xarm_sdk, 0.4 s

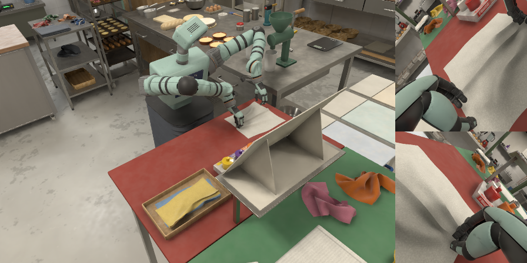R 448 89 852, 0 0 -100, 100 0 0, 1, tips 13 34 103, 18 45 104, 4 49 104. L 391 304 881, -15 0 -99, -99 0 15, 27, tips 13 -20 104, 18 -59 105, 4 -59 105. Base. Camera 1377 -781 1828, -66 43 -62, 59 80 -7
right.set_servo_cartesian([448.5, 88.6, 851.6, 180.0, 0.0, 89.9])
right.set_gripper_position(11)
right.move_thumb(12.7, 33.6, 103.2)
right.move_index(17.6, 45.5, 104.3)
right.move_middle(3.5, 49.0, 104.4)
left.set_servo_cartesian([390.6, 303.6, 880.9, 171.2, -0.1, -90.3])
left.set_gripper_position(280)
left.move_thumb(12.7, -20.0, 104.2)
left.move_index(17.6, -59.2, 105.1)
left.move_middle(3.6, -58.9, 104.9)
base.move(0.0, 0.0, 0.0)

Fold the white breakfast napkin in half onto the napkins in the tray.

right.set_servo_cartesian([448.2, 88.0, 849.4, 180.1, 0.0, 89.8])
right.set_gripper_position(0)
right.move_thumb(13.8, 39.8, 100.9)
right.move_index(17.7, 42.1, 102.6)
right.move_middle(3.6, 47.9, 103.6)
left.set_servo_cartesian([424.6, 303.5, 883.1, 175.7, 0.3, -90.3])
left.set_gripper_position(442)
left.move_thumb(12.7, -12.2, 104.2)
left.move_index(17.6, -66.5, 105.1)
left.move_middle(3.6, -66.8, 104.9)
base.move(0.0, 0.1, 0.0)
